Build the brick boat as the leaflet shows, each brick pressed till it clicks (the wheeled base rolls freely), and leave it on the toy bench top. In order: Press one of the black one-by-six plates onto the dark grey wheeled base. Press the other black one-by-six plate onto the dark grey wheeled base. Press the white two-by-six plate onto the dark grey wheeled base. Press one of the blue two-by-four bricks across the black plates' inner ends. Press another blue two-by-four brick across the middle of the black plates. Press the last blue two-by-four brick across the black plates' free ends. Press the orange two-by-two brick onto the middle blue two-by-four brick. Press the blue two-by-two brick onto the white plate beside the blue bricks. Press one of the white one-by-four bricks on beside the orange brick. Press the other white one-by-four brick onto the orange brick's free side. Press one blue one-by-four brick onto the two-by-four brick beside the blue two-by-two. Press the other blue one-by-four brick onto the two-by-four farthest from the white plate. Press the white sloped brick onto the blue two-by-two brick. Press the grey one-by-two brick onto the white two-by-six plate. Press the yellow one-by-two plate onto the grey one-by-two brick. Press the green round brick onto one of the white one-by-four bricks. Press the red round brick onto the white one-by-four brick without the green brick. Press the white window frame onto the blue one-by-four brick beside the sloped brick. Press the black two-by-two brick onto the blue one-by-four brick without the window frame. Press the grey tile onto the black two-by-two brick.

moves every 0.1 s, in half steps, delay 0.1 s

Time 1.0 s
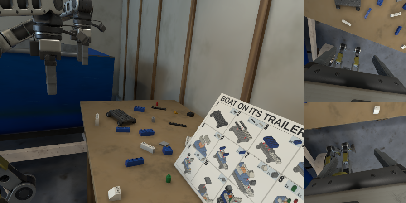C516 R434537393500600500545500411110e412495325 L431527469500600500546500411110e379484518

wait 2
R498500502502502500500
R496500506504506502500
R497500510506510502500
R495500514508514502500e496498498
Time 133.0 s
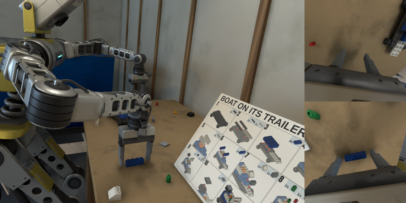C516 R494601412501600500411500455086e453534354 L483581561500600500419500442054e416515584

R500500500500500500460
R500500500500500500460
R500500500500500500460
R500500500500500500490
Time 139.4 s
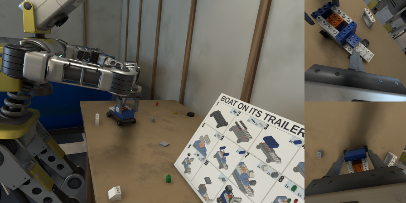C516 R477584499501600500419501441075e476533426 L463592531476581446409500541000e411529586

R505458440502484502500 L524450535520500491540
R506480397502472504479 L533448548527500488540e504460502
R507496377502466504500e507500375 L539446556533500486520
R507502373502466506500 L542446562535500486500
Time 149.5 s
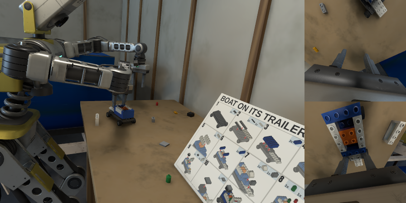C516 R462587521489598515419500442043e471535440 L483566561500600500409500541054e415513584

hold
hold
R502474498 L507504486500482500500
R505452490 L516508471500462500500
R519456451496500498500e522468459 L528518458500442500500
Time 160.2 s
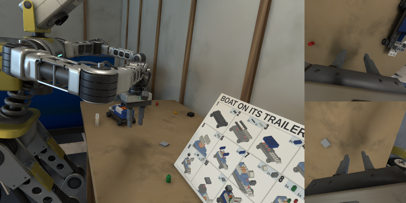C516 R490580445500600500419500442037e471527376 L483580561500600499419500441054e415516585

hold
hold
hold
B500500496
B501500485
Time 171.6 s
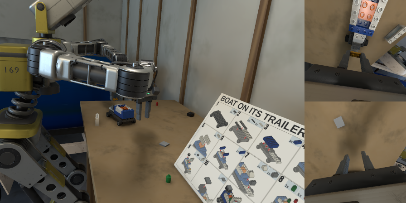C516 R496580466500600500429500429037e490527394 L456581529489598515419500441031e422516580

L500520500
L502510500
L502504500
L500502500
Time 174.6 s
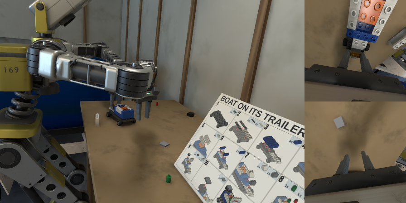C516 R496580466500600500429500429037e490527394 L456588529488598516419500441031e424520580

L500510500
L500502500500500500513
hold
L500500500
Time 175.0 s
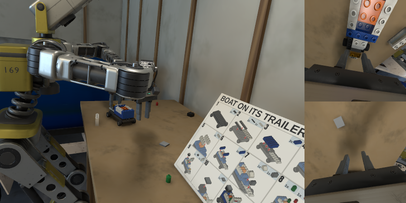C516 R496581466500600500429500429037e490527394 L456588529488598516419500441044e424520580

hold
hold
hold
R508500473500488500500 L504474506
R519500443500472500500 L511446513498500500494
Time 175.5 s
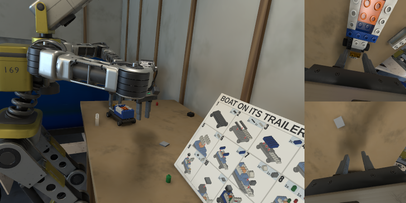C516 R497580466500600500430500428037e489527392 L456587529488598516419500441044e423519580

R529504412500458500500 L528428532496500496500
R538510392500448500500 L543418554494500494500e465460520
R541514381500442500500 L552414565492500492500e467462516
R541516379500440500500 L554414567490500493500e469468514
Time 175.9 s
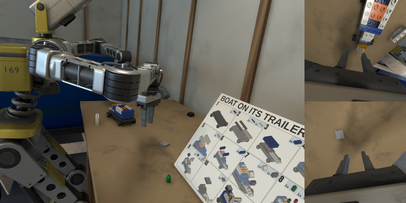C516 R503581448500600500453501412037e483526379 L462573536491599513419500441038e419513583

R541518379498440500500 L554418567490500493500
R541520379498438500500 L552424565492500492500
R543522377498438500500 L547434559494500494500
R541522381500442500500 L541444550494500494500
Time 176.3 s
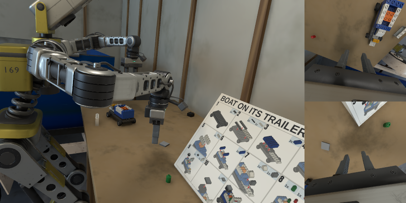C516 R513586418500600500503500400037e467525360 L475553552497600504419500441038e414507584

R536522394500448500500 L530462534496500496500
R531518412500454500500 L517480523498500496500
R523516439498468500500 L511492513
R514512463498480498500 L506498508
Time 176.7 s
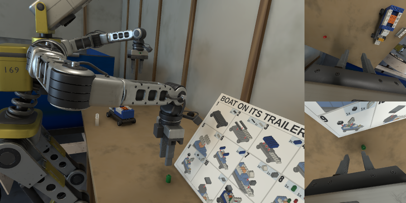C516 R520590396499600501538501408037e461525355 L481546559500600500419500441038e415505584

R507508482500488498500 L502500502500500500500
R504506492
hold
R500500500498500500500
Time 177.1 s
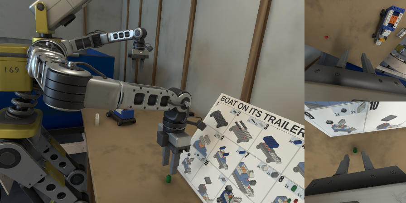C516 R521592392500600501545501411037e460525355 L481545560500600500419500441038e415505583

hold
hold
R500500500
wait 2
R502514502
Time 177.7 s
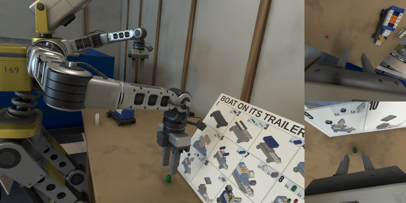C516 R521592392500600500545500411037e461525355 L481546560500600500419500441038e415505583

R504528504
R502536502
R500534500
R500524500
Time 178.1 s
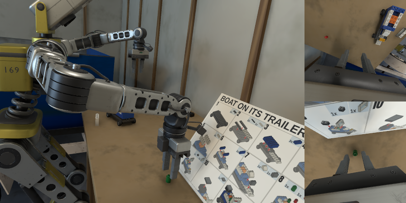C516 R522598393500600500545500411037e462527356 L481546560500600500419500441038e415505583

R500514500
hold
hold
R500500500500500500463
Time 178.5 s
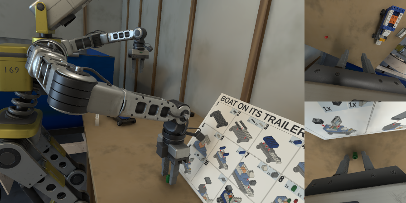C516 R522601393500600500545500411037e462527356 L481546560500600500419500441038e415505583

hold
hold
hold
hold
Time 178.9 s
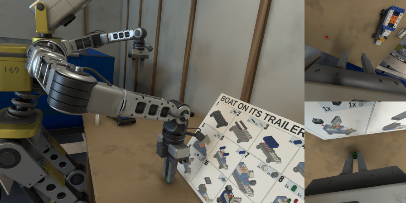C516 R522601393500600500545500411014e462527356 L481546560500600500419500441038e415505583

hold
R495482516
R486464535500498500500e504484500
R475460558e506486504
R468466576502498500500
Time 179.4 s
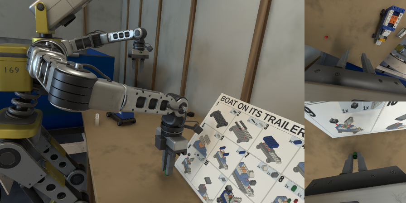C516 R520596398500600500546500411014e462526357 L481546560500600500419500441038e415505583

R463470588500496502500
R463472592500496502500
R461474594500496500500
R460476598500496500500
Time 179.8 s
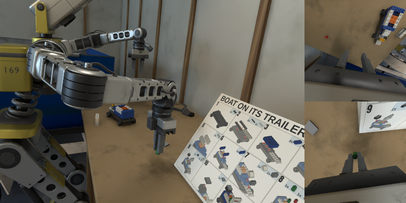C516 R512589418500600500548500412014e467525360 L481546560500600500419500441038e415505583

R458474605502496500500
R454474611502496502500
R452476613500496502500e557498577
R452478613500496500500e555492587
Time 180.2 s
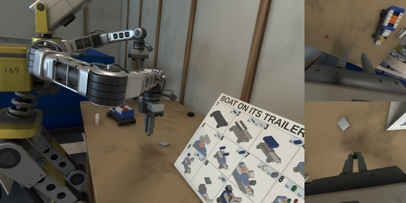C516 R502583441500600500551500414014e477527371 L481546560500600501419500441038e415505583

R454480613500496500500
R452482613502496500500
R453482615502496500500
R453482615500496500500
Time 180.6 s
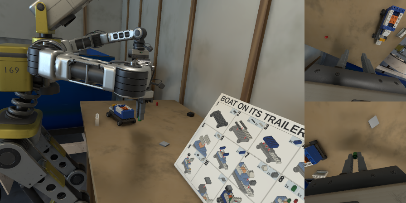C516 R492579466500600500553500415014e489526391 L481546560500600501419500441038e415505583

R455484615500496502500
R455486615502494500500e507488620
R453488615502494500500
R452490611
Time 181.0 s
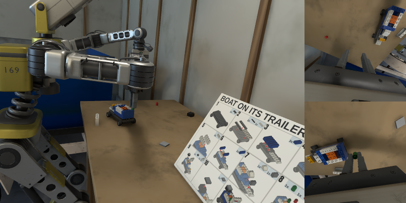C516 R482575492500600500556500417014e493525418 L481546560500600501419500441038e415505583

R458496601502496500500
R465502586
R475508560502498500500
R486510535
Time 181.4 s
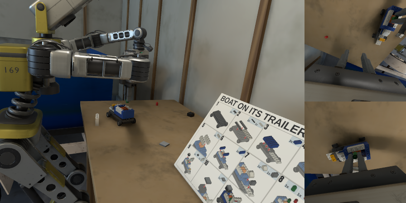C516 R473575513500600500558500419014e489524441 L481546560500600500419500441038e415505583

R495510516
R498508506500498500500
hold
R500502500
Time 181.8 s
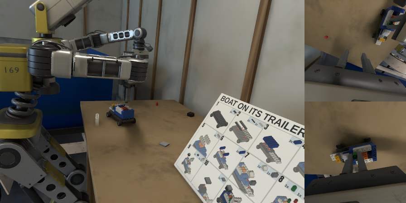C516 R472577516500600500559500419014e487525446 L481546560500600500419500441038e415505583

hold
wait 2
R500506498
R500512498
R500514498
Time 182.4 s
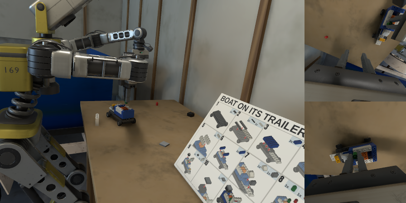C516 R472578516500600500559500419014e487526445 L481546560500600500419500441038e415505583

R500510500
R500506500500502500500
hold
hold
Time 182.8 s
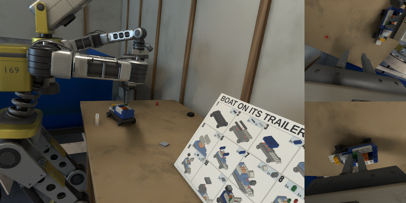C516 R472580516500600500558500419014e487527445 L481546560500600500419500441038e415505583

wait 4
R502502500
hold
R500506500
R500508500
R500510500
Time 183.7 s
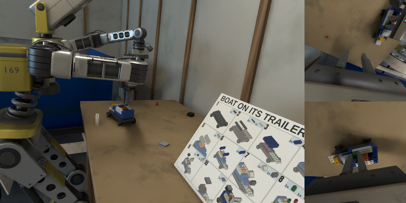C516 R472580516500600500558500419014e487527445 L481546560500600500419500441038e415505583

R500514500
R500516498
R500516498
hold
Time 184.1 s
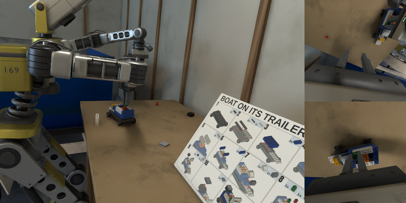C516 R472581516500600500558500419014e487528445 L481545560500600500419500441038e415505583

hold
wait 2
L502500502
R500512498
R500506500e500496500
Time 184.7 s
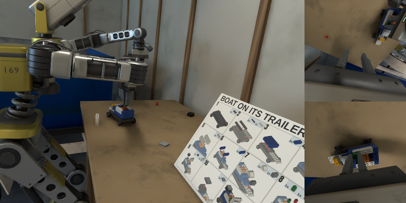C516 R472582516500600501558500419014e487528445 L481545560500600500419500441038e415505583

R500502500498500500513e500494500
Re500496500
hold
hold
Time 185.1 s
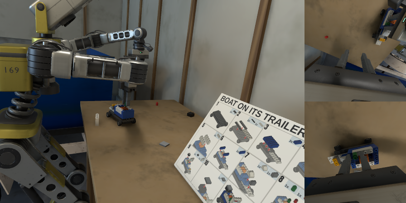C516 R472582516500600500558500419027e487527445 L481546560500600500419500441038e415505583

hold
hold
R502472498500498500500 L511512513502518502500
R507448488500496500540 L524526529506538504500
R525454448500490500540 L537546544510558505500e527510486
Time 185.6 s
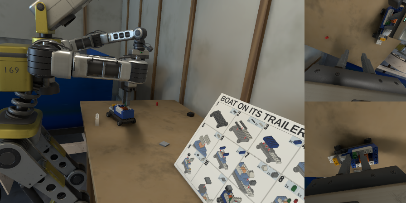C516 R472579516500600500559500419027e487526445 L482546561500600501416500446038e416506583

R545474409500484500540 L547562555514574505500
R556494391500478500523 L555572559516582503500
R558508389500476502500 L558578563516584499500
R556516387498478502500 L558578565516586497500
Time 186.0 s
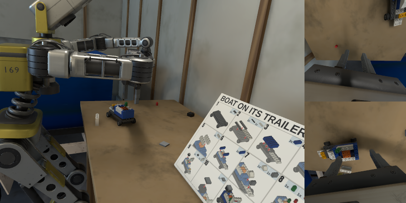C516 R481573499500600500568500426086e492523428 L492559572499599511400500495038e422510580

R554520391498478500500e498506388 L560578565516586495500e516536491
R549524403500480500500e490502402 L562580561516584491500e514536493
R539524420500484500500 L559580559513582489500e512540493
R527518446498490500500 L553572551511572489500
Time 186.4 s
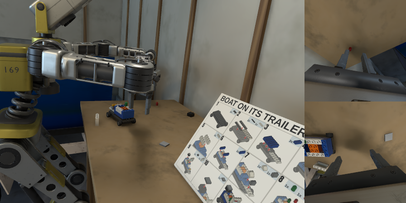C516 R492577475500600501579501439086e492525403 L505576586512597519417500556038e427518577

R516512469498494500500 L544560540507560490500
R509508483 L532542526506542492500
R504508492 L519526517504524494500
R502504498 L510514507500512496500
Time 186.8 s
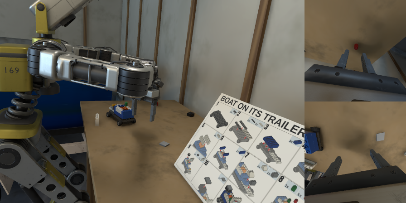C516 R496580467499600500582500443086e490527395 L515590595527595516452499587038e430528574

L504510504500504498500
hold
hold
hold
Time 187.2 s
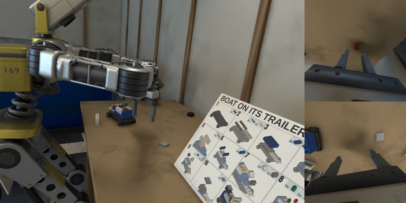C516 R497581467499600500582500443086e490527395 L516592596529595515454500589038e430529573

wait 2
L500514500
L500528502500502498500
L500534502
L498532502
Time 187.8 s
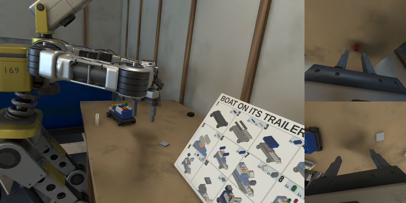C516 R497581467499600500582500443086e490527395 L516595596529594515455500589038e430530573

L500524498
L500516498
hold
hold
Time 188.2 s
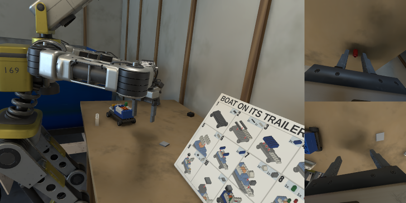C516 R497581467499600500582500443086e490527395 L516600596529594515455500589038e431533572

L500500500500500500462
hold
hold
hold
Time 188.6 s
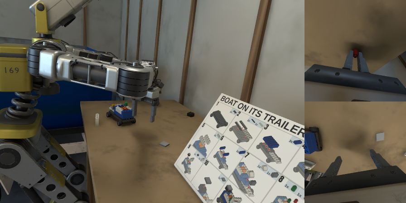C516 R497581467499600500582500443086e490527395 L516600596529594515455500589014e431533572

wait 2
L493480488
L484460473500498500500
L469452452500496500500
L458454430e454458541
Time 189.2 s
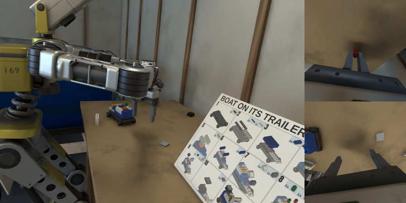C516 R497581467499600500582500443086e490527395 L514596593530594515455500589014e428530576

L449454417498496502500
L445454407498494502500
L442460405500494502500
L443464407500496502500
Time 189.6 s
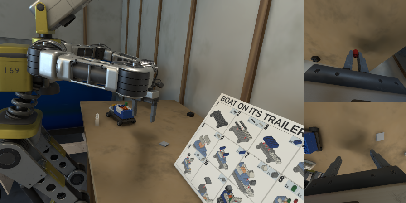C516 R497581467499600500582500443086e490527395 L504586576529594516452500588014e418522583

L445466407498496502500
L445468407498494500500
L445472407500494500500e506478496
L444472405500496502500
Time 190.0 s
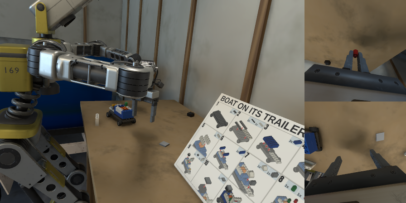C516 R497581467499600500582500443086e490526395 L489577553529594517448500585014e416517585

L442476401500496502500
L440478399500494502500
L440484397498494502500
L440490397498494502500
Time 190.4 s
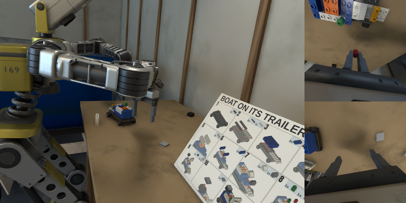C516 R497581467499600500582500443086e490526395 L478572534528594518445500584014e420514582

L445502407500496500500e553490455
L453514421500496500500
L467522446
L482526469
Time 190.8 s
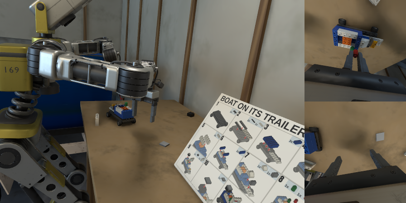C516 R497581466499600500582500443086e490526395 L466572514527594519442500582014e431513572

R500500500 L493522486
L498516494
hold
hold
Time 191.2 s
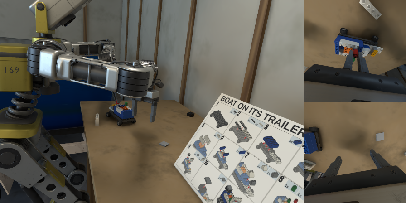C516 R497581467499600500582500443086e490526395 L463577509527595519442500581014e435515569

hold
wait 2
L500506502500498500500
L500510504
L500512502
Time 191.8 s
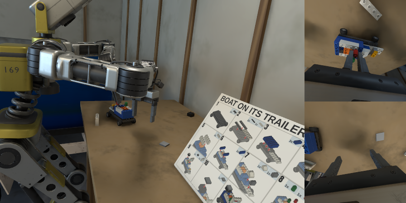C516 R497581466499600500582500443086e490526395 L463578510526594519441500581014e435516569

L500510500
hold
L500502500
hold
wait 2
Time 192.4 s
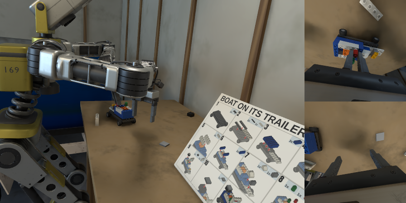C516 R497581466499600500582500443086e490526395 L463580510526595519441500581014e435517569

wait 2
L500504500
L500510500
L500512500
L500516502
L498520502
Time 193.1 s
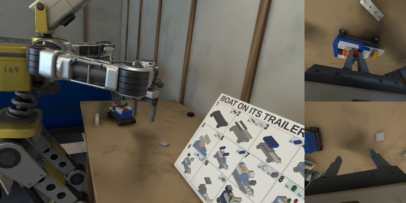C516 R496580466500600500582500443086e490526395 L463580510527594519441501581014e435518569

L496524504
hold
hold
hold
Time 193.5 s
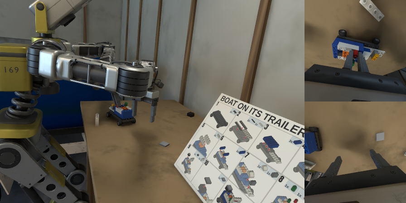C516 R496581466500600500582500443086e490526395 L463582510527594519441500581015e435518569

L500506500
L500500500500500502513
L500498500
hold
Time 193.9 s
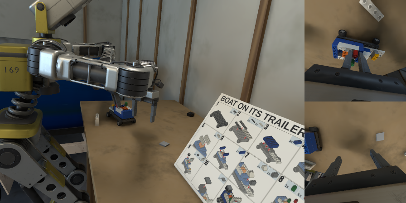C516 R497581466499600500582500443086e490526395 L463582510527594520441500581027e435518569

hold
hold
hold
L494476496498502502500
L481458489496508506500
